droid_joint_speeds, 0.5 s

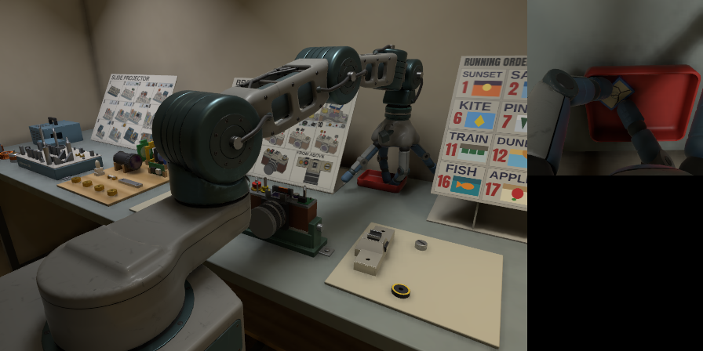R joints -4 15 69 31 0 79 -56, 762 -90 26, 0 0 -100, 70 71 0, 14, tips 0 -17 157, 122 0 140, 0 17 158, -124 0 138. Torso joints 533. Base. Camera -90 -313 350, 75 56 -35, 59 -81 -3

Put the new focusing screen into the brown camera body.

[-0.18, 0.23, -0.25, 0.18, 0.01, 0.07, -0.06, 0.91, 0.000, 0.000, 0.000, 0.000, 0.000, 0.000, 0.000, 0.000, 0.000, 0.000, 0.000, 0.000, 0.000, 0.000, 0.000, 0.000]
